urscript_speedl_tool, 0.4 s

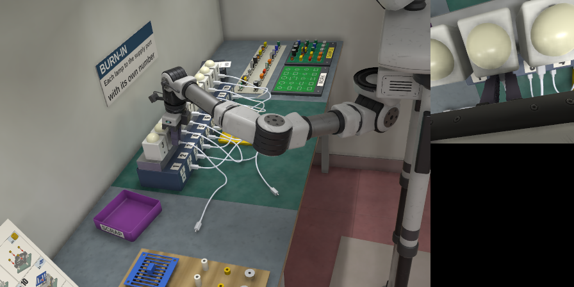R -231 789 1222, -16 99 5, 31 0 95, 11. Base. Camera 926, -7 56 83, 99 13 0

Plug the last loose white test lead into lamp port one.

speedl(in_tool([-0.002, 0.000, 0.000, 0.00, -0.01, 0.00]), a=5)
rq_move(195)
set_base([0.000, 0.000, 0.000])
